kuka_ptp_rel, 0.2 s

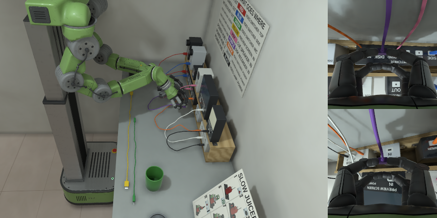R joints -26 -27 62 64 -14 -77 -19, 583 -103 118, 71 -24 -66, 32 95 -1, 14, tips 18 -13 130, 18 17 130, -18 5 131, -18 -5 131. L joints -19 -29 54 63 -15 -46 -44, 597 102 63, 81 4 -58, -4 100 0, 14, tips 19 14 131, 18 -16 130, -18 -6 130, -18 6 130. Torso joints 800. Base. Camera 295 -1163 1070, 12 73 -68, 99 -8 9

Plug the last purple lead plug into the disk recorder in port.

R: PTP_REL {A1 0.04, A2 2.87, A3 -3.49, A4 -2.69, A5 -1.99, A6 6.74, A7 -2.97}
R: GRIP(0.0)
L: PTP_REL {A1 0.47, A2 4.21, A3 -3.04, A4 -3.64, A5 -1.75, A6 3.76, A7 -0.74}
L: GRIP(0.0)
L: SET_thumb({thumb_x 0.2, thumb_y 0.9, thumb_z 1.1})
L: SET_index({index_x 0.0, index_y -1.1, index_z 1.0})
L: SET_middle({middle_x 0.0, middle_y -1.0, middle_z 1.9})
L: SET_ring({ring_x 0.0, ring_y 1.0, ring_z 1.9})
